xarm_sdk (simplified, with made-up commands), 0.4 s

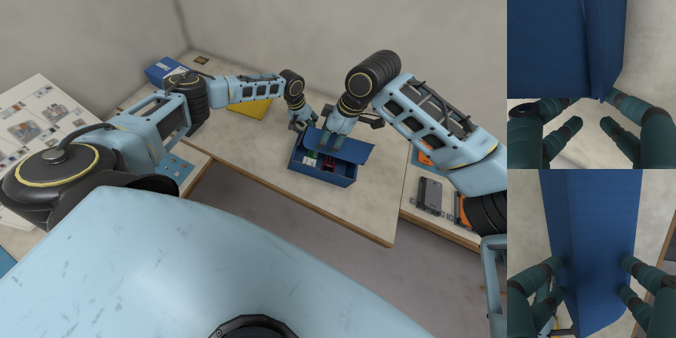R 504 -17 177, 11 1 -99, -99 -11 -12, 56, tips 19 -36 131, 19 37 131, -19 37 131, -19 -36 131. L 615 67 62, 20 -41 -89, -3 91 -42, 18, tips 19 17 131, 19 -17 131, -19 -17 131, -19 17 131. Base. Head 29 63. Camera 110 32 601, 40 22 -89, 48 -88 0
right.set_servo_cartesian([503.9, -16.6, 177.1, -173.4, 0.1, -83.6])
right.set_gripper_position(428)
right.move_thumb(18.7, -35.7, 131.0)
right.move_index(18.6, 36.8, 131.1)
right.move_middle(-18.6, 36.8, 130.6)
right.move_ring(-18.6, -35.7, 131.1)
left.set_servo_cartesian([614.6, 66.9, 61.9, -154.7, 9.7, -173.3])
left.set_gripper_position(138)
left.move_thumb(18.7, 16.9, 131.3)
left.move_index(18.6, -17.3, 131.3)
left.move_middle(-18.6, -17.2, 131.3)
left.move_ring(-18.6, 17.3, 131.1)
base.move(0.0, 0.0, 0.0)
head.move(28.6, 62.9)

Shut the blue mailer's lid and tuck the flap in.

right.set_servo_cartesian([504.0, -19.0, 144.5, -167.3, 0.2, -83.6])
right.set_gripper_position(426)
right.move_thumb(18.7, -35.1, 131.1)
right.move_index(18.6, 35.8, 131.4)
right.move_middle(-18.6, 35.1, 131.2)
right.move_ring(-18.6, -35.5, 131.2)
left.set_servo_cartesian([614.8, 66.5, 61.5, -154.8, 9.7, -173.4])
left.set_gripper_position(133)
left.move_index(18.6, -17.2, 131.3)
left.move_middle(-18.6, -17.2, 131.4)
left.move_ring(-18.6, 17.7, 131.2)
